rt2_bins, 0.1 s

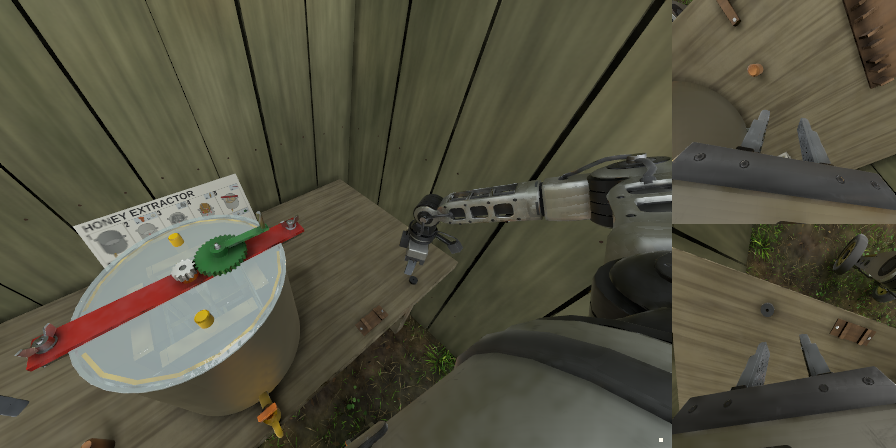R 360 -420 120, 0 0 -100, -66 75 0, 43. L 425 422 195, -1 0 -100, 59 81 0, 40. Base. Head -28 44. Camera 112 -39 668, 64 -34 -69, -47 -88 0

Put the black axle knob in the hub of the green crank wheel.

0 126 118 113 128 128 123 154 128 128 128 128 128 128 161 128 128 128 128 128
